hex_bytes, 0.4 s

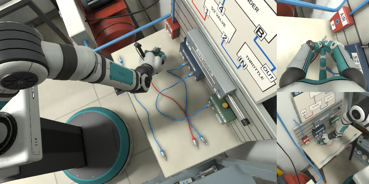R -40 796 413, 25 61 75, 84 25 -48, 8, tips 0 -12 147, 12 -4 147, 7 10 147, -6 9 147, -11 -4 147. Camera 884, -15 95 28, 99 16 0

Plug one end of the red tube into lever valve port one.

82A8977B756E949A05FFF80080080080080080080080080080080080080E80C7FB
